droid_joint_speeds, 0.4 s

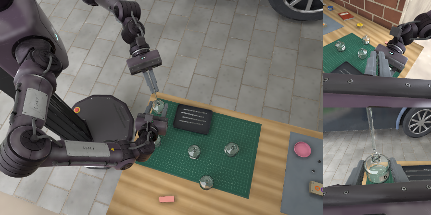R joints 36 116 -90 113 24 48 -112, 362 -397 113, 59 72 -37, 77 -64 0, 49. L joints 67 -13 -68 77 -43 -5 -118, 362 -393 243, -12 -92 -37, -99 13 0, 4. Torso joints 721. Camera 258 -793 971, 12 41 -91, 89 -45 -9

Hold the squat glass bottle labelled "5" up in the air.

[0.00, 0.00, 0.00, 0.00, 0.00, 0.00, 0.00, 0.64, -0.04, 0.00, -0.02, 0.00, 0.02, -0.01, -0.04, 1.00, 0.000]
